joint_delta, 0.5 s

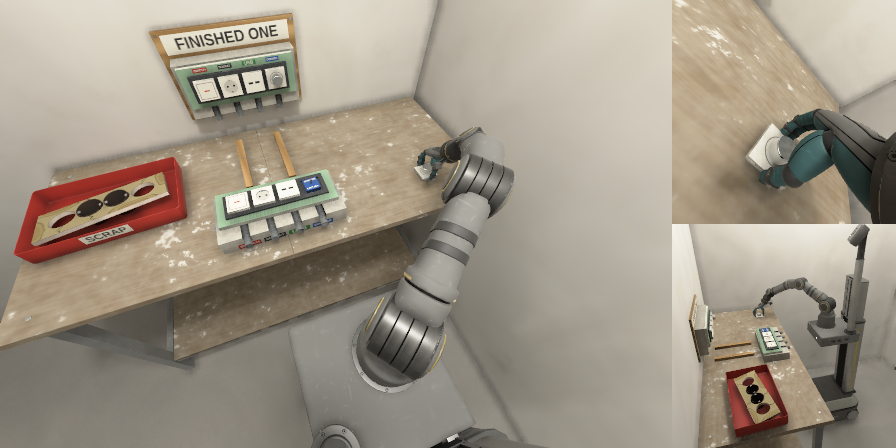R joints 52 55 8 64 33 40 -70, 515 -376 19, 0 0 -100, 100 -2 0, 53, tips 13 8 105, 20 73 105, 5 74 105. Torso joints 531. Base. Camera 7 133 642, 54 -19 -82, -34 -94 0

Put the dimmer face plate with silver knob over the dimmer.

R456336483594476539590485t503539489i499479498m499479496
